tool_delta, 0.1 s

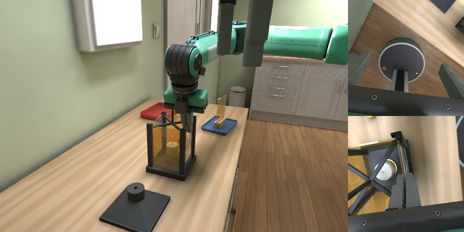R 43 279 619, 10 97 24, 93 0 -36, 2. L 85 31 329, 0 100 0, -7 0 100, 110. Camera 434, 0 37 93, 100 -1 0

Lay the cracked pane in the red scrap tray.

R502500491500500500498 L500500500500500500500
